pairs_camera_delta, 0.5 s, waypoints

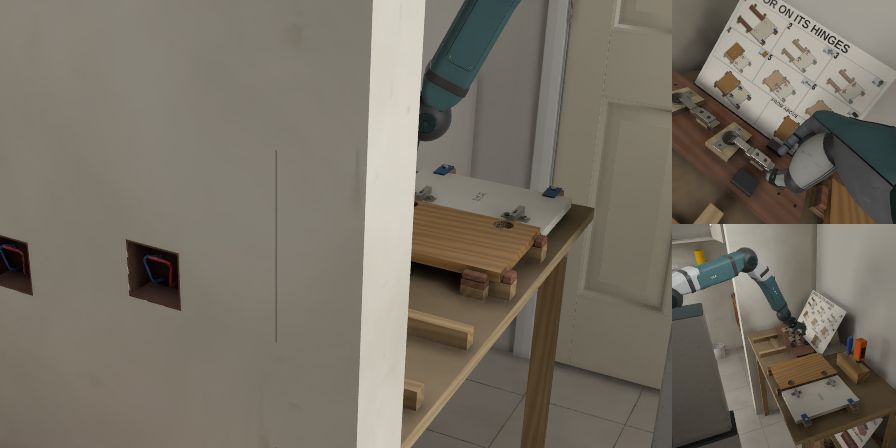R 3 25 1705, -10 98 20, -92 -16 36, 15, tips 15 26 124, 16 68 125, 6 44 74. Base. Camera 825, 2 -91 -41

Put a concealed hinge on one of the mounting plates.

position x=-7 y=+1 z=-3 rotation rx=-3.4 ry=+2.6 rz=+4.4 grip=+1 thumb thumb_x=+0 thumb_y=-1 thumb_z=+0 index index_x=+0 index_y=+0 index_z=+0 middle middle_x=+0 middle_y=+0 middle_z=+0 | base forward=+0 left=+0 turn_left=-0.1
